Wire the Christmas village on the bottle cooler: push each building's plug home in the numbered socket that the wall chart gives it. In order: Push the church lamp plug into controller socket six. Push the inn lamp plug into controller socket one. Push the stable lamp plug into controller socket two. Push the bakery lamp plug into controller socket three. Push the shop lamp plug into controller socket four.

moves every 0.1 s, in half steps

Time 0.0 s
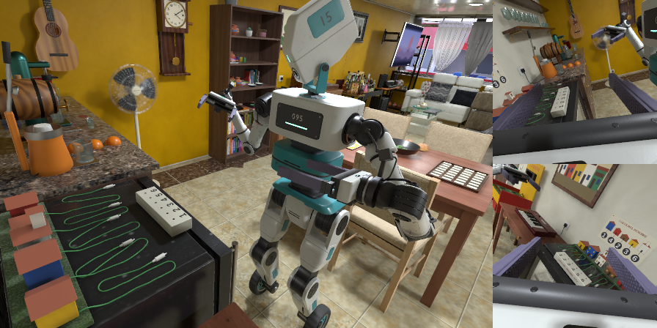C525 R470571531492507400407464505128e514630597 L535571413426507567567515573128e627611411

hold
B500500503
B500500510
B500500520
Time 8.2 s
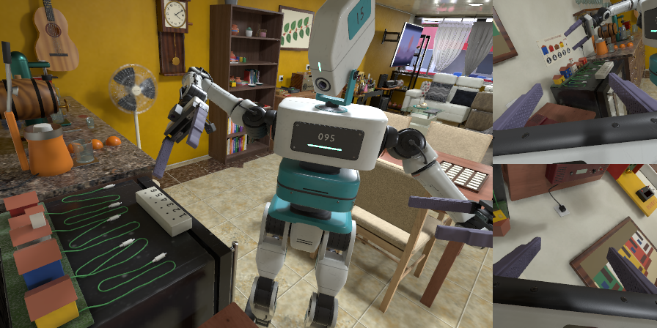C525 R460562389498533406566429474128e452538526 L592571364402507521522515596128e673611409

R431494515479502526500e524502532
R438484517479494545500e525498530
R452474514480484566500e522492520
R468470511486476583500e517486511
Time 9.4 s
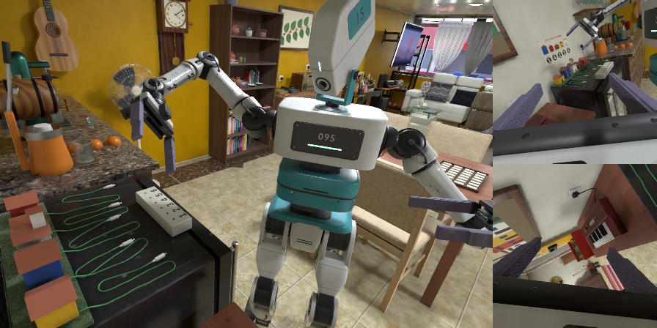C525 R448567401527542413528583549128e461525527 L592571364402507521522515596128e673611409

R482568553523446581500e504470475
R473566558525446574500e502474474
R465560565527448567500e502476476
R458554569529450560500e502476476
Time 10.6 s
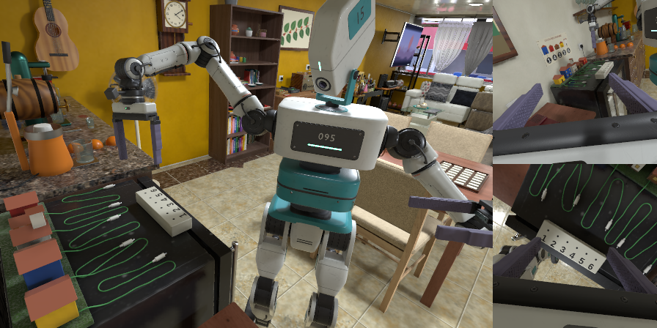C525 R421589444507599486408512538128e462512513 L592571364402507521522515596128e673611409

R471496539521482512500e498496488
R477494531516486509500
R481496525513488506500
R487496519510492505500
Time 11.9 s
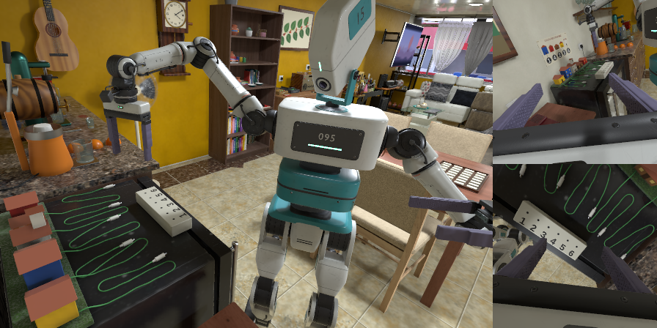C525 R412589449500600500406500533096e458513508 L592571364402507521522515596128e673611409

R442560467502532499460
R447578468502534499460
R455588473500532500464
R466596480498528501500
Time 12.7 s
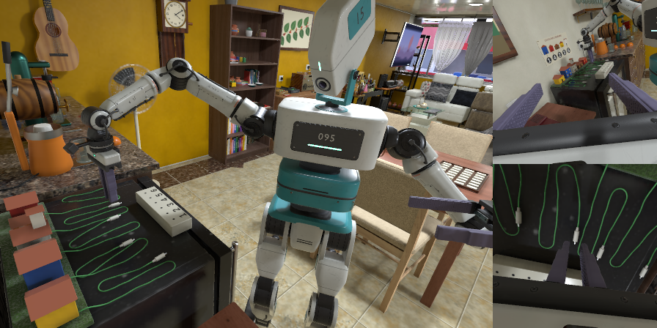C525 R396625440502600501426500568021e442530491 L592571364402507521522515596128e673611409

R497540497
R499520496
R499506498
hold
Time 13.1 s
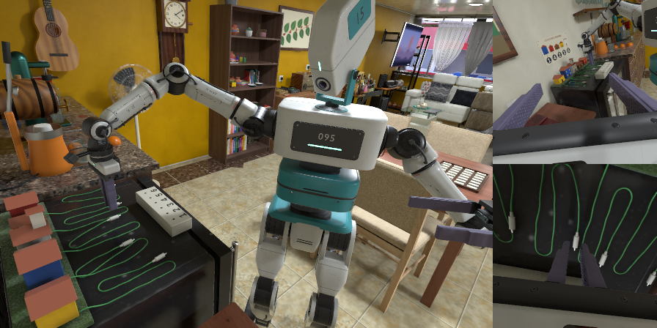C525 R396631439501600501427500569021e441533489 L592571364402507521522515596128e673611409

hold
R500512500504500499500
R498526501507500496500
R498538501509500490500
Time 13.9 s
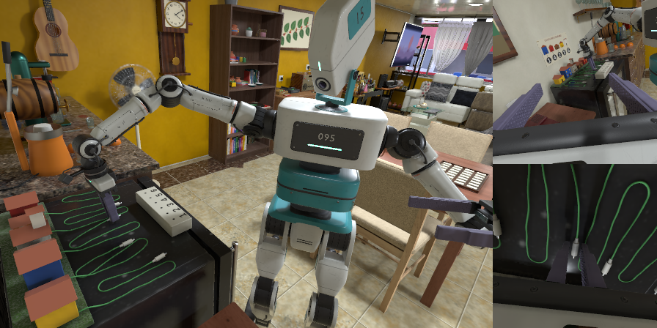C525 R396643440510599511427500569021e438542479 L592571364402507521522515596128e673611409

R499512498500500500500
R499508498
R500508500
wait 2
R500508500500500500479
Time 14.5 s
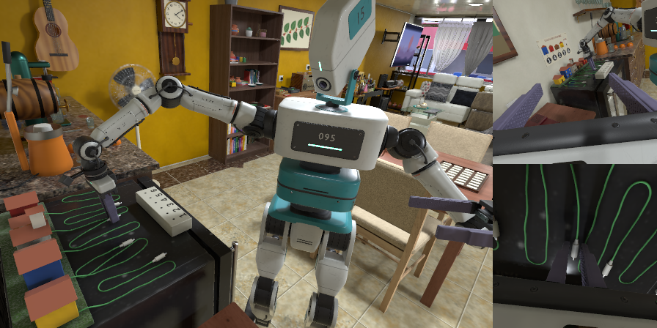C525 R396643440509599511427499569021e438542478 L592571364402507521522515596128e673611409

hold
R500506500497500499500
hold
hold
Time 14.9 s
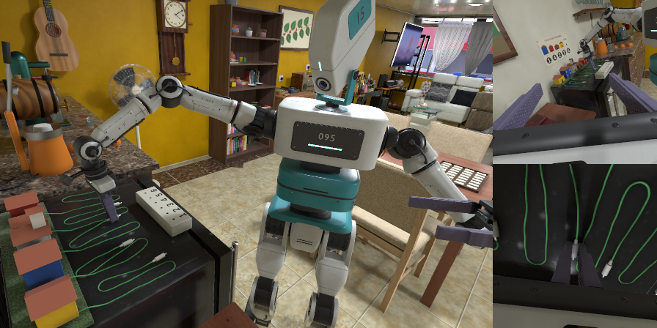C525 R395643440509599510428499569011e438542479 L592571364402507521522515596128e673611409

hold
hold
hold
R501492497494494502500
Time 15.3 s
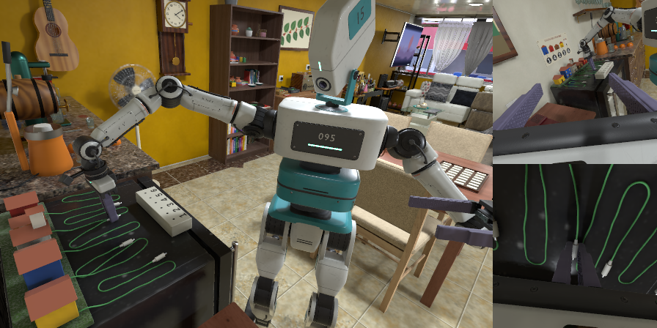C525 R395643440509599510427500569011e438542479 L592571364402507521522515596128e673611409

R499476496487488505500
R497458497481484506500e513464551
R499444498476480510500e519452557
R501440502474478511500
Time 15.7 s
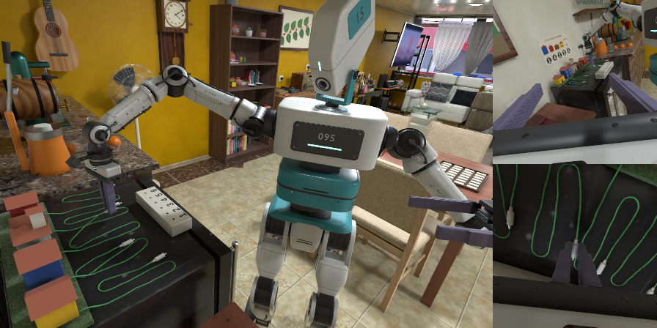C525 R395633439502600494418505558012e440535490 L592571364402507521522515596128e673611409

R504442507474478509500
R505446509472478510500
R510450511472480510500
R511452515471480508500
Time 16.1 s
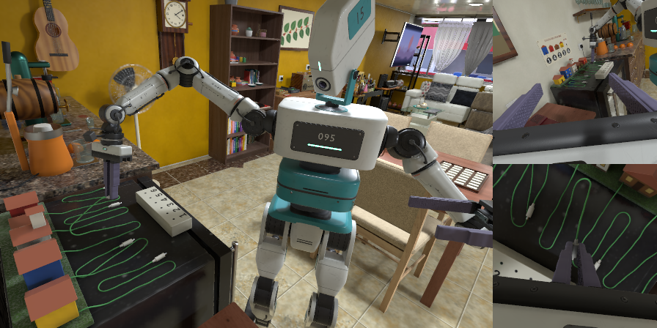C525 R397622441497596472410509542011e447529508 L592571364402507521522515596128e673611409

R515456518470480506500
R516460522468482507500
R517464524468484507500
R520468527467484507500
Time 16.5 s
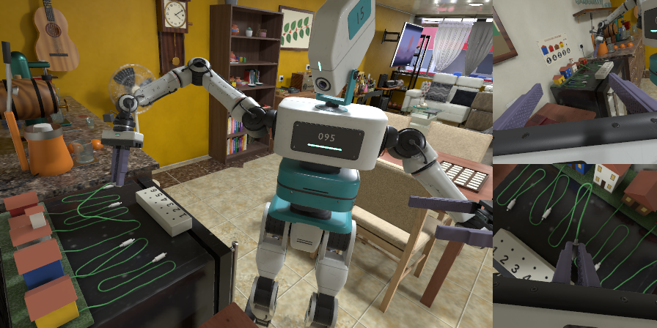C525 R400613446497586449404512527011e455530525 L592571364403507521522515596128e673611409

R522472528467486507500
R525478530467488507500
R525484530465490508500
R524490532465494508500
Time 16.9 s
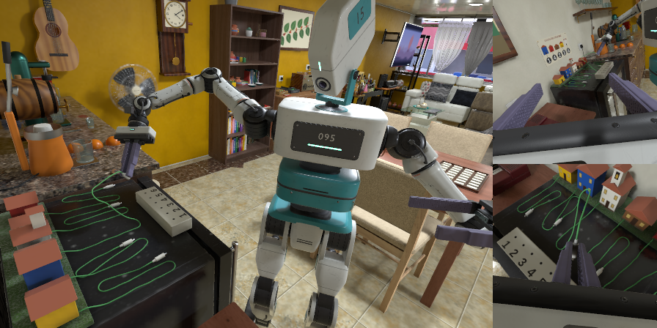C525 R406609453497569427402512516011e465540542 L592571364403507521522515596128e673611409

R526494531465496508500
R525500530465496508500
R523508530465498510500
R520516529466502512500
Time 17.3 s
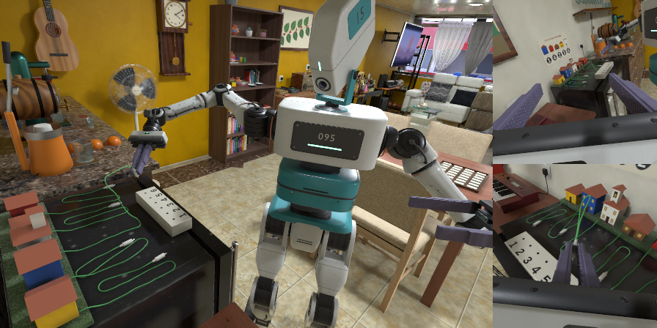C525 R411610460493546412401508512011e477557554 L592571364403507521522515596128e673611409

R521522525466502512500e551588525
R519528519466502512500e532550512
R515534518466504512500e510516503
R510538516472506512500e499522498
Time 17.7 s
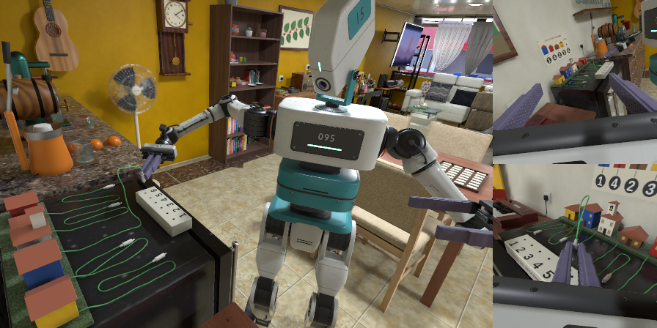C525 R415617464488521403401503513011e485569557 L592572364402507521522515596128e673611409

R504540511482504510500e499536496
R504536505491502505500e499526496
R503530501e490510495
R501516502e488502496
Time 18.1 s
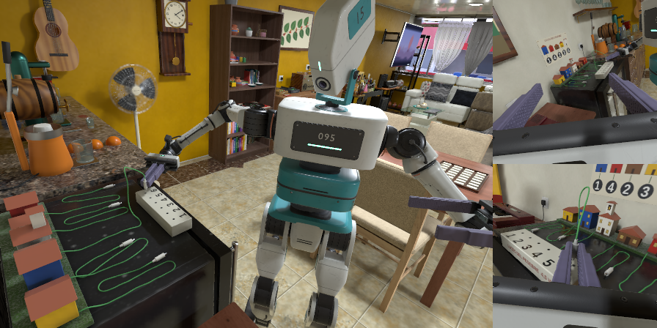C525 R415624465485514402401501515011e484575556 L592572364402507521522515596128e673611409

R500506500e497502499
hold
hold
hold
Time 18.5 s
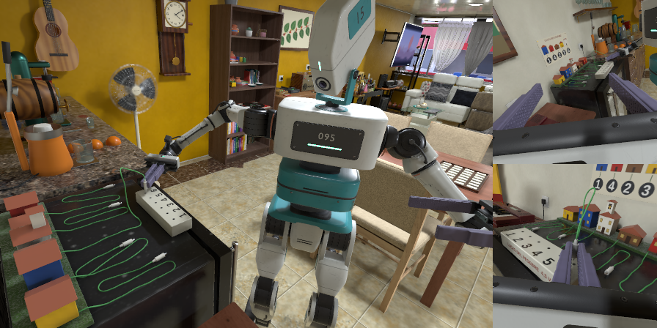C525 R415624465485514402401501515011e484575556 L592571364402507521522515596128e673611409

hold
hold
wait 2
R499502503e493494498
R495506504e486490496
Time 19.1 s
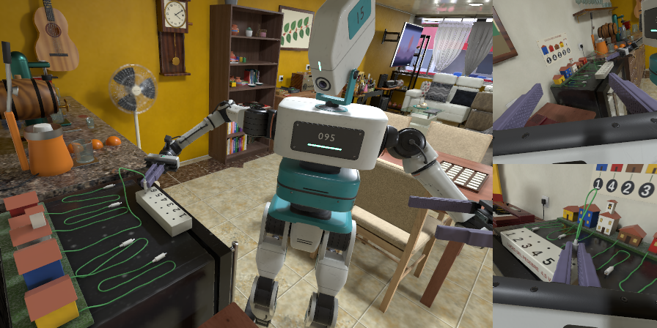C525 R415624466486514402401500515011e483574556 L592571364402507521522515596128e673611409

R494508502498500501500e488496496
R498510501e488496496
R500510500e488496496
R500512500e488496496
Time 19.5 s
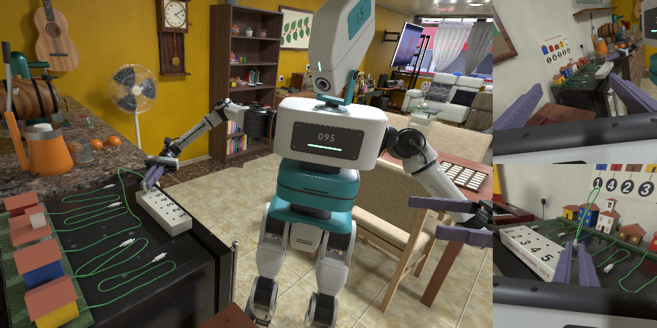C525 R414626466486513402401500515011e480573555 L592572364402507521522515596128e673611409

R500512500e492500496
R500514500e492500496
R501518502
R501522502
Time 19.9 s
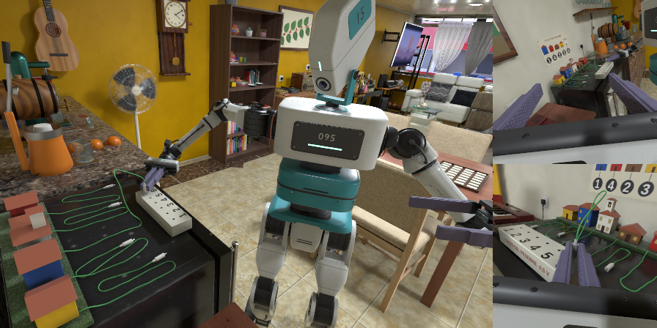C525 R414628466485511402401500515011e479574554 L592571364402507521522515596128e673611409

R501522502
R501524502
hold
R501514502
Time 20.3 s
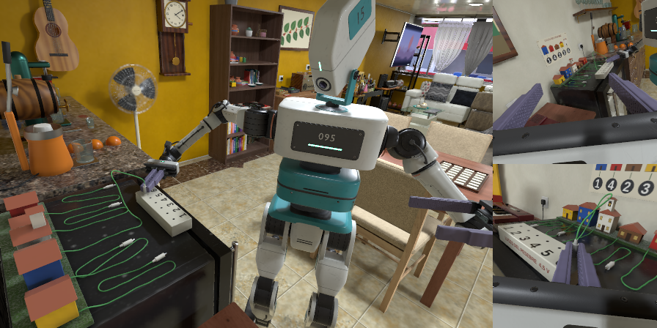C525 R414629466485511402401500515011e479575554 L592572364402507521522515596128e673611409

R501508502
R501504502
R501502502
hold
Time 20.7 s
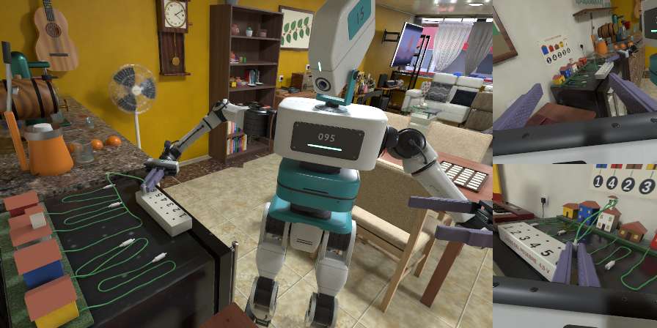C525 R414629466485513402401500515011e479574554 L592572364402507521522515596128e673611409

hold
hold
R501502502502500499510
hold
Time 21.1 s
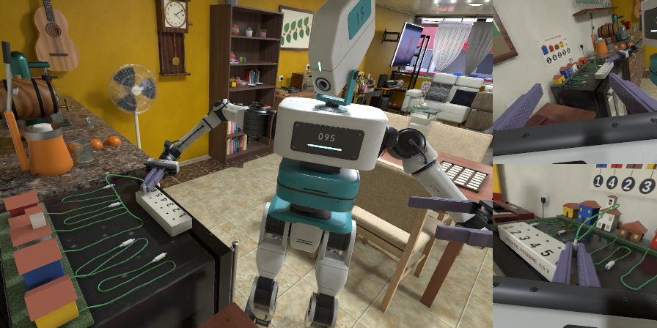C525 R414629465485513402401500515011e479573554 L592571364402507521522515596128e673611409

hold
hold
hold
hold
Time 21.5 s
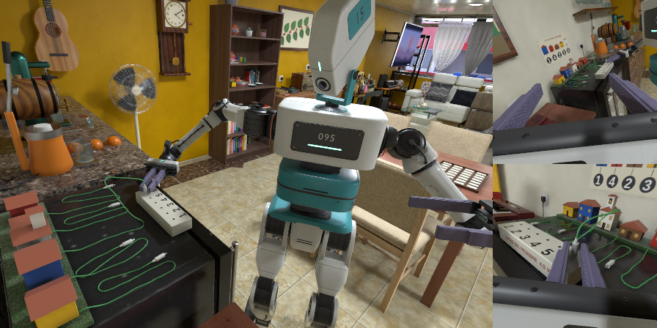C525 R414629466485514402401500515021e479573554 L592571364402507521522515596128e673611409

hold
hold
hold
hold
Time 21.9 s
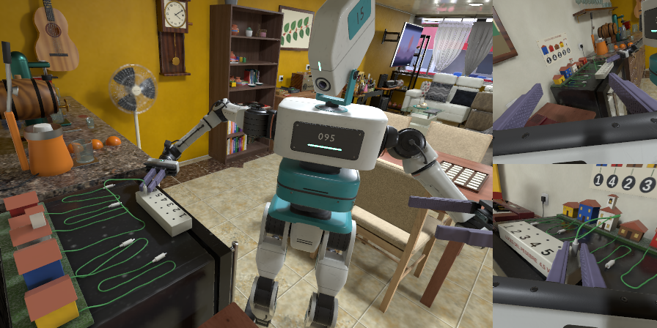C525 R414629466485514402401500515021e479573554 L592571364402507521522515596128e673611409

hold
hold
hold
hold
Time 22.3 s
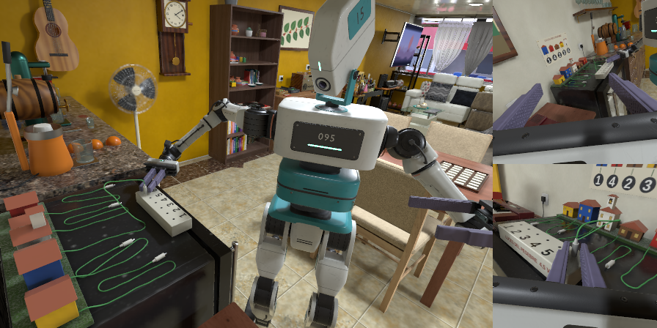C525 R414629466485514402401500515021e479573554 L592571364402507521522515596128e673611409

hold
hold
hold
hold
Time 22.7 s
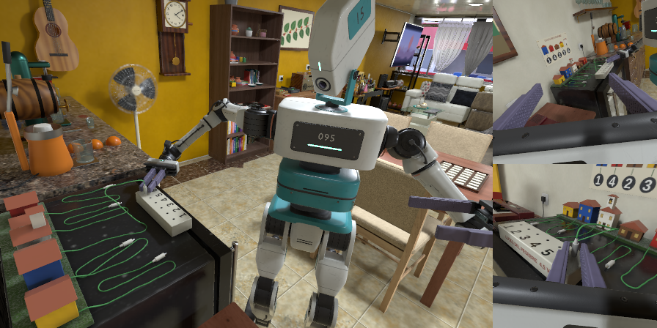C525 R414629466485514402401500515021e479573554 L592571364402507521522515596128e673611409

hold
R502494506508498497500
R503484514516498492500
R501474516524496490500
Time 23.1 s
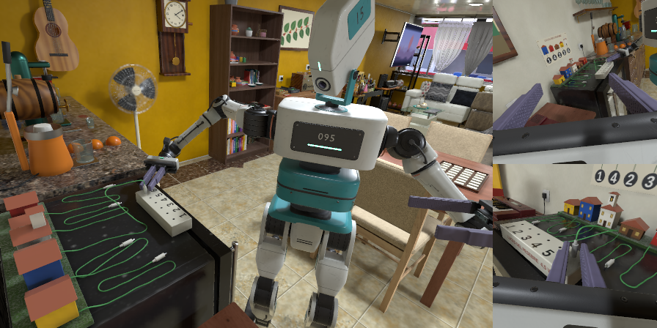C525 R415627467487520403401502514021e478567555 L592571364402507521522515596128e673611409

R501466515530494488500
R501460504532496487500
R499458492532498487500
R497458480532498489500
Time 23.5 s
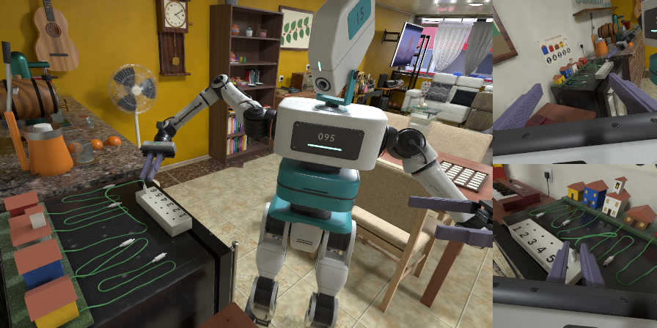C525 R415619468492544410401508512021e476545551 L592571364402507521522515596128e673611409

R496460470533500491500
R497464461533502491500
R496466453533506491500
R495470442533508491500
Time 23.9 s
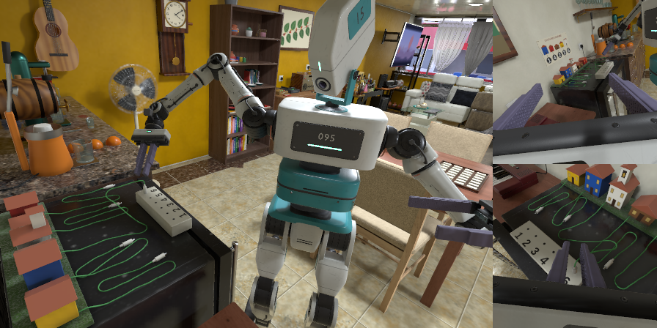C525 R414610460495566425402512517021e473523537 L592571364402507521522515596128e673611409

R495474436532510493500e483414402
R498482431530512494500e486422391
R499488429529512492500e490436383
R500494426529514492500e490452383
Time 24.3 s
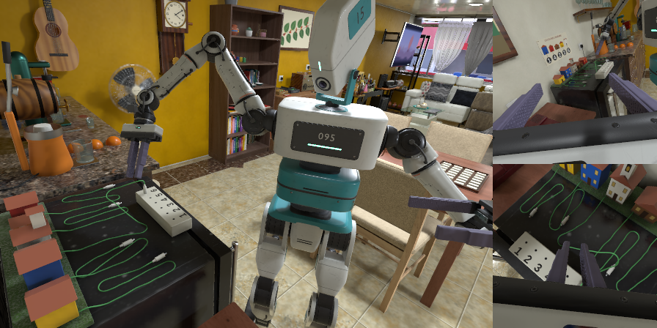C525 R413606445494582444405512528021e470506513 L592572364402507521522515596128e673611409

R499502424529518492500e488470398
R500508426527520493500e483488413
R499510429527520493500e480500418
R500514432526520491500e477508415
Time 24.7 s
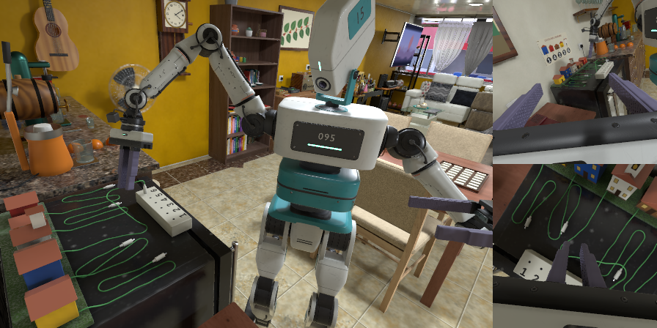C525 R413607428493593465410509543021e466502491 L592571364402507521522515596128e673611409

R501520434525522492500e477516413
R503526440525522492500e478524412
R503530446524524490500e477532415
R503534453524524490500e475540420
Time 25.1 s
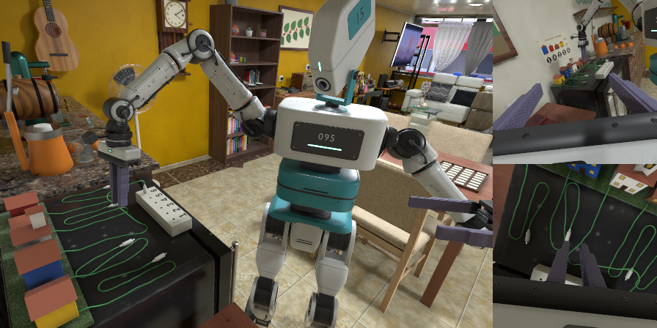C525 R414613415496599486419505559021e461507471 L592571364402507521522515596128e673611409

R503538459522522490500e474548429
R504542467516518492500e475550445
R505544477513514494500e477546463
R504538488e478534484
